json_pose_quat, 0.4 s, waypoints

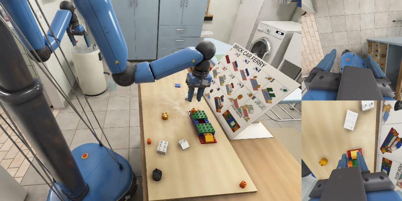R 328 -527 88, 0 0 -100, 60 -80 0, 31. L 412 304 160, 21 6 -98, 34 -94 2, 94. Base. Camera -294 -650 531, 69 39 -61, 51 -86 2
{"right": {"position": [0.328, -0.527, 0.088], "rotation": [0.001, 0.949, 0.315, -0.002], "gripper": 0.031}, "left": {"position": [0.412, 0.304, 0.160], "rotation": [0.009, -0.979, -0.175, -0.107], "gripper": 0.094}, "base": [0.000, 0.000, 0.000]}

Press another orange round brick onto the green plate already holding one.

{"right": {"position": [0.471, -0.474, 0.083], "rotation": [-0.001, 0.942, 0.335, 0.002]}}
